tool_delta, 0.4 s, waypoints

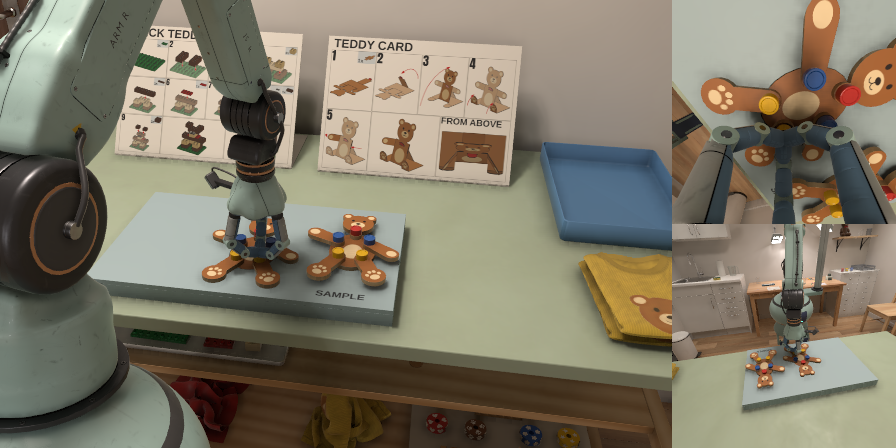R -119 606 916, -1 100 0, 88 1 48, 0, tips 0 -6 132, 5 2 132, -5 2 132. Base. Camera 657, 1 51 86, 100 -1 0

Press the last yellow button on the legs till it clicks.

R500501521500500500520t500518485i476487475m524487475 B500500500
